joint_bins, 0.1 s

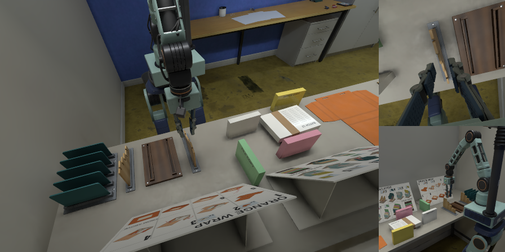R joints 11 23 4 120 -3 38 -1, 436 -56 169, -1 0 -100, -8 -100 0, 28. Torso joints 414. Base. Camera 842 -151 638, -66 17 -73, 34 94 -8

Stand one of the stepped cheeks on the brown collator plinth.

127 129 128 129 128 127 129 48 128 128 128 128
